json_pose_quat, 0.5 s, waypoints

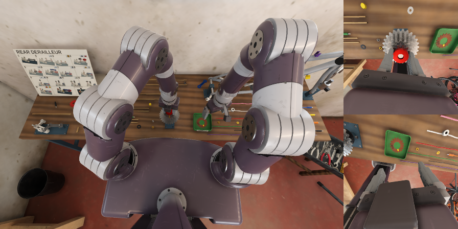R 334 -192 976, 0 0 -100, 39 -92 0, 93. L 353 35 935, -1 0 -100, -14 -99 0, 40. Base. Camera 2 3 1670, 41 2 -91, 5 -100 0
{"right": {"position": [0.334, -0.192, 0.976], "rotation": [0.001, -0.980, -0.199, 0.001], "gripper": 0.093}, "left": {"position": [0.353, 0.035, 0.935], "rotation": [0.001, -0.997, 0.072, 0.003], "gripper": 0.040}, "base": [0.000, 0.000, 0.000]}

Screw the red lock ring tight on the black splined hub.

{"right": {"position": [0.333, -0.192, 0.976], "rotation": [-0.003, -0.980, -0.199, 0.001]}, "left": {"position": [0.355, 0.033, 0.937], "rotation": [0.000, -0.995, 0.096, 0.000], "gripper": 0.028}}
